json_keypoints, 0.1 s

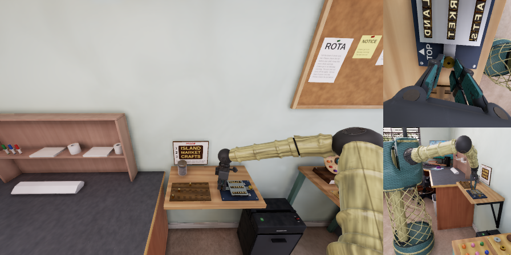R 667 -372 46, 0 0 -100, -89 46 0, 24. Base. Camera 139 -26 729, 88 -24 -41, -26 -96 0
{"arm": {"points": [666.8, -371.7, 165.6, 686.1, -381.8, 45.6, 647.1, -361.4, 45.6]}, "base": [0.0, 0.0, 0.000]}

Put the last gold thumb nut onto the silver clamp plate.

{"arm": {"points": [672.1, -375.1, 164.1, 677.2, -383.2, 44.1, 665.3, -366.7, 44.2]}, "base": [0.1, 0.0, 0.001]}
